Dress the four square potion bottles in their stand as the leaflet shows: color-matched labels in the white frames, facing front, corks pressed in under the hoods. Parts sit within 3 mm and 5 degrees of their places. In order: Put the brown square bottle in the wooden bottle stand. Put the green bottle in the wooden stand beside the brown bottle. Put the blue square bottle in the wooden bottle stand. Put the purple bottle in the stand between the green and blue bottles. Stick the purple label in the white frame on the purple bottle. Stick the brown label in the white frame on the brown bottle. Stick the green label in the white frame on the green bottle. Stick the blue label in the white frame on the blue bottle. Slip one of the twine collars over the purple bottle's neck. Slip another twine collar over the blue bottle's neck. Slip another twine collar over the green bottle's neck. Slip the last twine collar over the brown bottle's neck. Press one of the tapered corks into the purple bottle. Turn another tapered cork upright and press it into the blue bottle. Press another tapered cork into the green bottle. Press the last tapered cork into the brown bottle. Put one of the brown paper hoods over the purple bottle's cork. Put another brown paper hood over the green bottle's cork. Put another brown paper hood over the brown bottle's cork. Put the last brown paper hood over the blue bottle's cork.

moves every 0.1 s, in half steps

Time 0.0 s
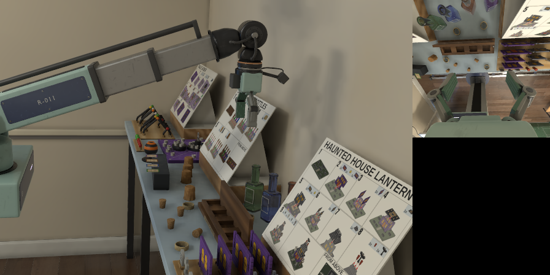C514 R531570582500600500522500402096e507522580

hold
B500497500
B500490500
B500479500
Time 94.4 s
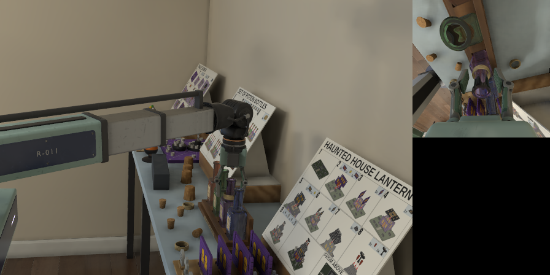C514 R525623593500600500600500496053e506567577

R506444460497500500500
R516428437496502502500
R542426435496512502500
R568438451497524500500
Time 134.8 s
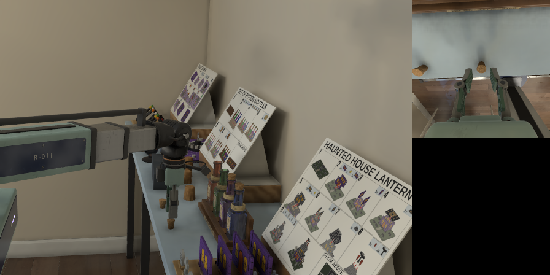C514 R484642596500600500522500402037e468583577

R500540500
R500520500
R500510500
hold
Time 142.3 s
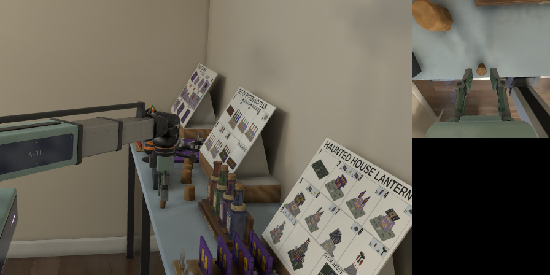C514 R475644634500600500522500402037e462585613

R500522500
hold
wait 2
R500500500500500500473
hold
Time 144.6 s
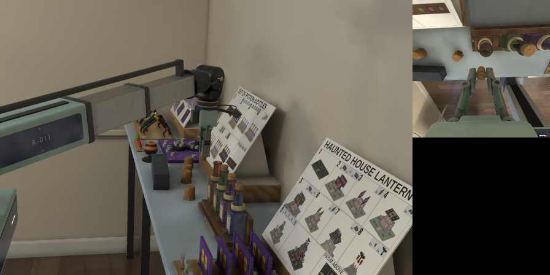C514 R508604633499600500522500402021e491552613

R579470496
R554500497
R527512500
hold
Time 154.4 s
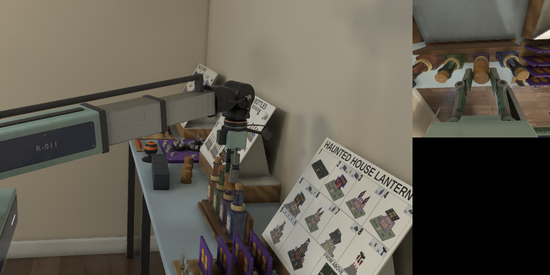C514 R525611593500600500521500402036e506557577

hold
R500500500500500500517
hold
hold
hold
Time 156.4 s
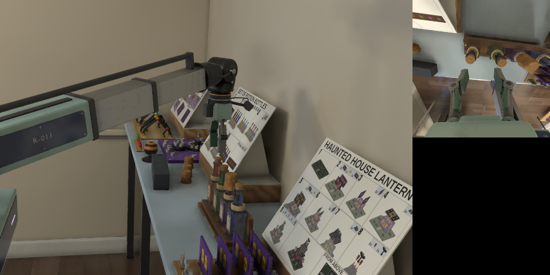C514 R514599628501600500538500407053e497546609

R451540660500476500500
R450548657501478501500
R450552657501478501500
R450558654501478501500
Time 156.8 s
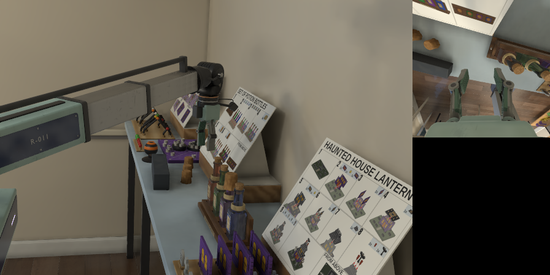C514 R506606654500600500550500413054e491552634

R452562653500478500500
R453566651500478500500
R453572648500480500500
R455578640501480501500
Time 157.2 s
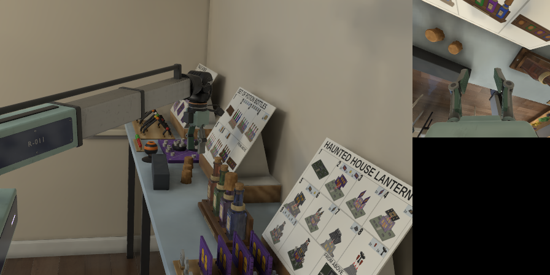C514 R497617679500600499560499420054e485561658

R460584625501482501500
R470576594501486501500
R481562561
R490538529
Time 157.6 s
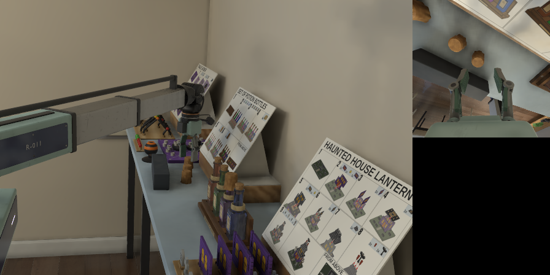C514 R492630697500600499567500426054e481573674

hold
hold
hold
R500500500500498500500
hold
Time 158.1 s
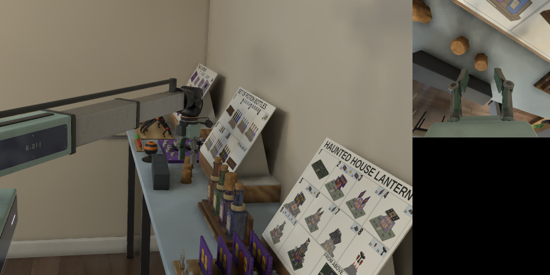C514 R491632698500600500567500426054e480575676

hold
hold
R500508500
R500518500
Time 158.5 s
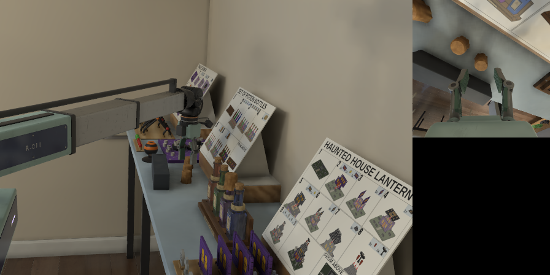C514 R491632698500600500568500426053e481575676

R500538500
R500550500
R500558500
R500554500
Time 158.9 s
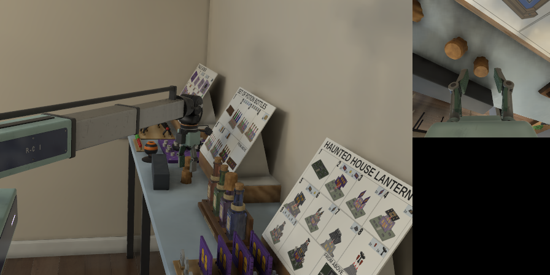C514 R491640698500600500568500426053e481581676

R500542500
R500528500
hold
R500506500
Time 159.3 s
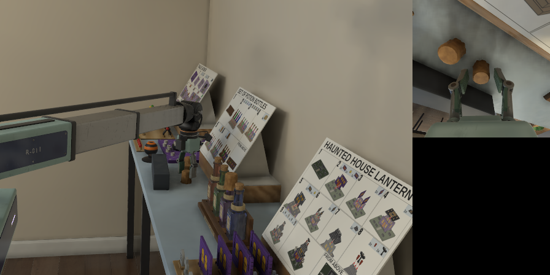C514 R491645698500600500568500426054e481586676

hold
hold
R500500500500500500480
hold
hold
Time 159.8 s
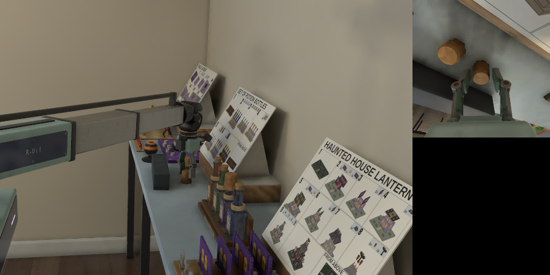C514 R491645698500600500568500426046e481587676

hold
R500498500
R500484497
R502466491
R510436468
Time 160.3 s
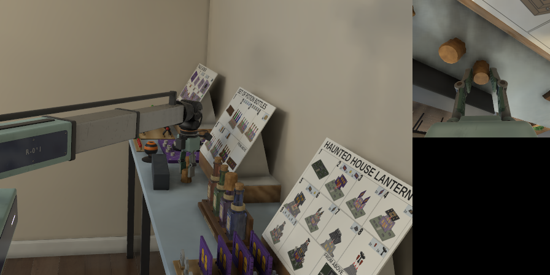C514 R491643698500600500568500426037e481585675

R520412442
R528398412
R534396393
R536400382
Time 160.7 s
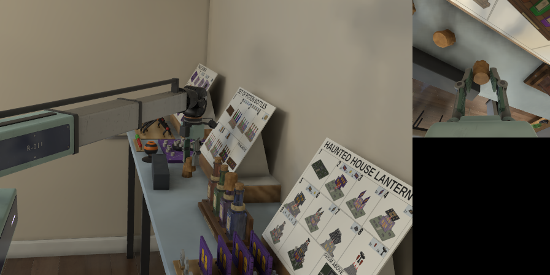C514 R495628686500600500568500426037e484571664

R540404377
R541408373
R543410372
R542414369
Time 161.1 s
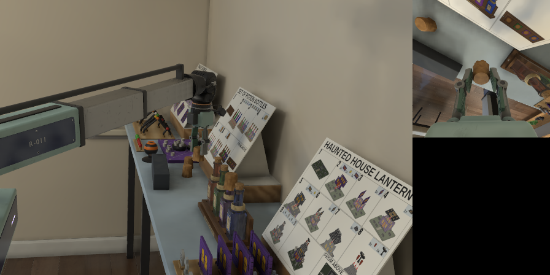C514 R502612665500600500568500426037e489557644

R544418367
R546424364
R548430363
R550442357
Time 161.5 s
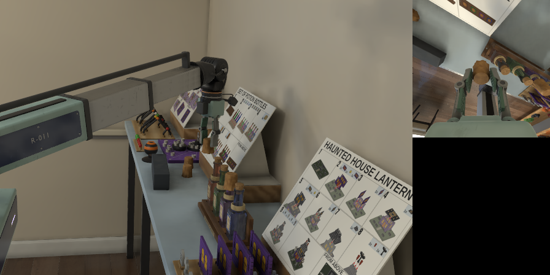C514 R510599643500600500568500426037e495546623

R550454357
R549476361
R546494374
R534518405
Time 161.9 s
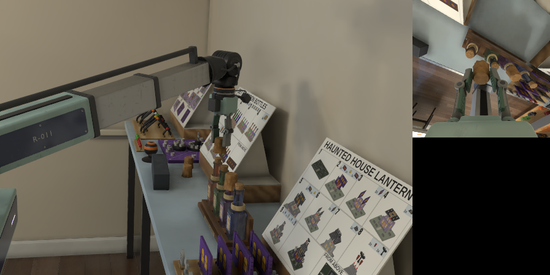C514 R518593620500600500568501426037e502541602

R522530439
R511526472
hold
R501504499
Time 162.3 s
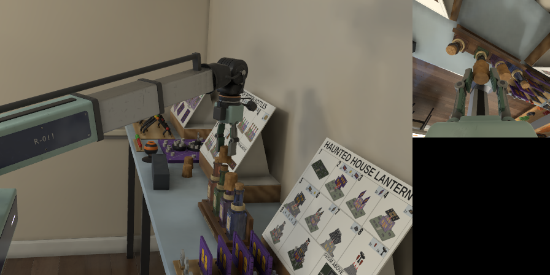C514 R521597613500600500568500426037e504545595

hold
hold
R499504501
R499510501
R499520501
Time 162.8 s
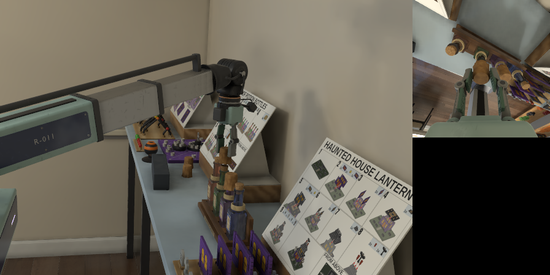C514 R521598613500600500568500426037e504545595

R499528499
R499536499
R500540500
R500548500
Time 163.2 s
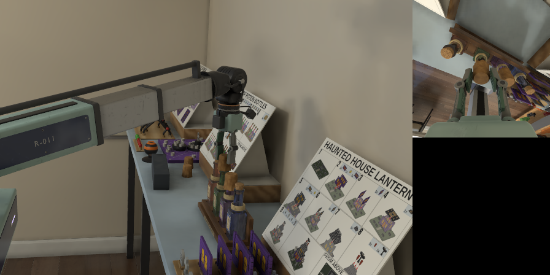C514 R521604613500600500568500426037e503550595

R499550501
R499542501
R500530500
hold
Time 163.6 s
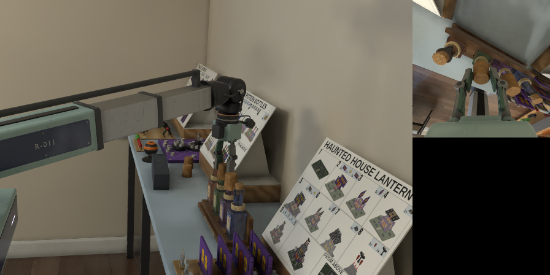C514 R521611613500600500568500426037e503556595

hold
hold
R500500500500500500516
hold
hold
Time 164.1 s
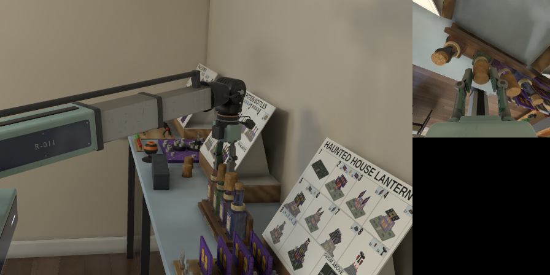C514 R521611613500600500568500426040e503557595

hold
hold
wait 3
R500484500
R499464501
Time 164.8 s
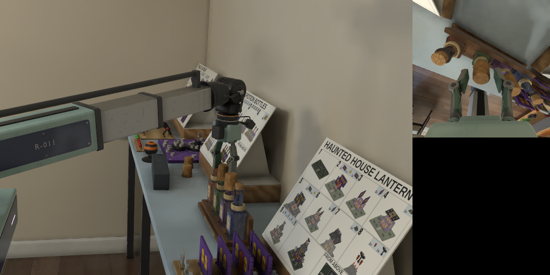C514 R521611613500600500568500426053e503556595

R496436510500502500500
R492422527501504499500
R482438565503510497500
R471464601505516494500
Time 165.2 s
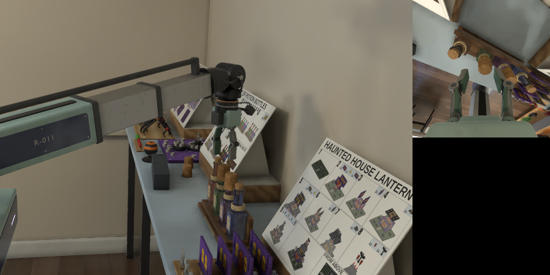C514 R520600616501600501566500425053e502547598

R463496634505520494500
R459516651505522491500
R456528657507522490500
R456536657507522490500
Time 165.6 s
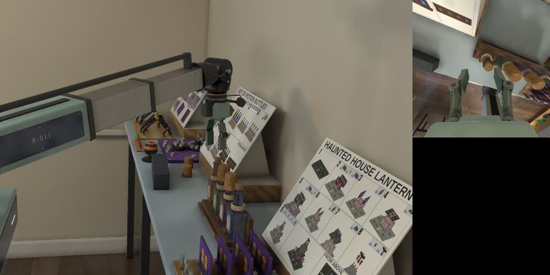C514 R513600639505600503557499418053e495547618

R456540657507522490500
R457544655507522490500
R456548654507522490500
R457550652507522490500
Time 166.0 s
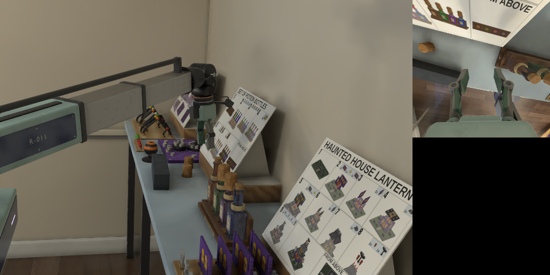C514 R506608665512599505546499411053e486554641

R457550652507522490500
R457552652507522490500
R457556652505522488500
R457558650505522488500
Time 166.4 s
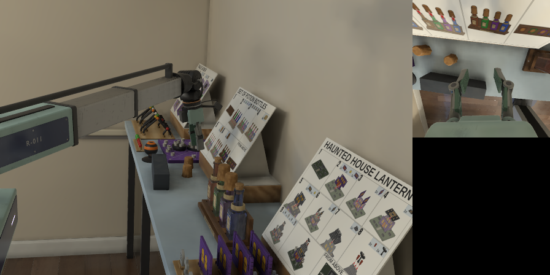C514 R499616690518598506534500406053e477562664

R459568641504520490500
R464572627505518491500
R475568593503514494500
R482556562501508496500
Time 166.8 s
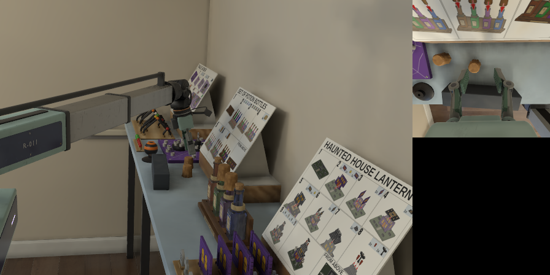C514 R492628712524597506523500403053e469572685

R492534530
R495518512501502499500
hold
hold
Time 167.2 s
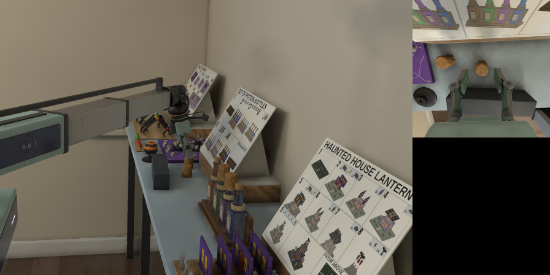C514 R491632716525597505521500402053e468577689

hold
R500508500
R501518499
R501536499
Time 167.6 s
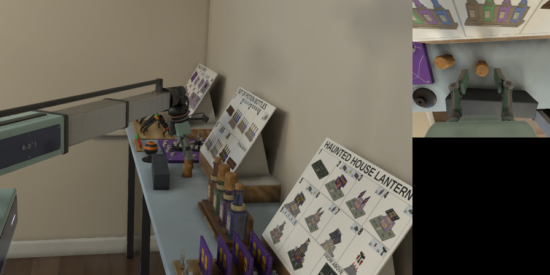C514 R491634715525597506521500402053e468578689

R501550499
R500556500
R500556500
R500542500
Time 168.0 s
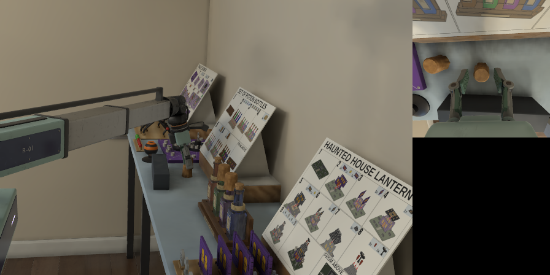C514 R491642715525597506521500402053e468585689

R499528499
R499514499
hold
hold
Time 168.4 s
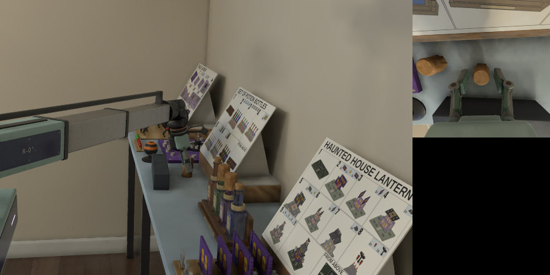C514 R491645715525597506521500402053e468588689

hold
R500500500500500500480
hold
hold
hold
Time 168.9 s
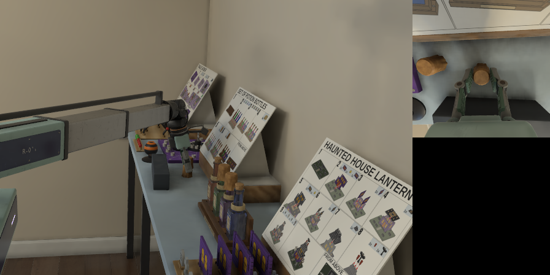C514 R491645715525597506521500402037e468588689

R500498500
R503482497
R505462488
R512432460
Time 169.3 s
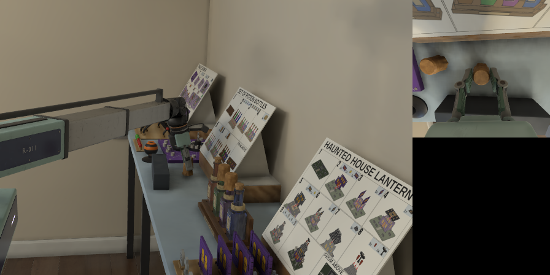C514 R492642714525597506521500402037e468586688

R520410427
R530400395
R537400375
R541406365
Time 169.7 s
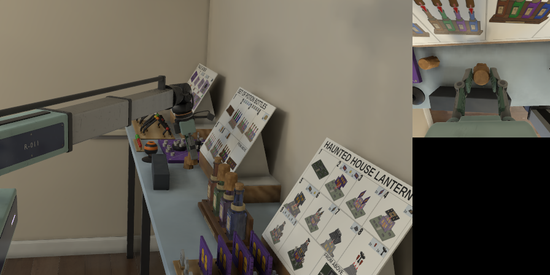C514 R497626698525597506521500402037e471573674

R541412359
R542414355
R543418353
R543418353
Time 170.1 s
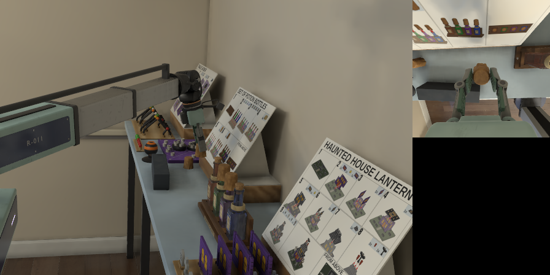C514 R504611674525597506521501402037e477560651

R543420353
R543422353
R544428352
R542440355
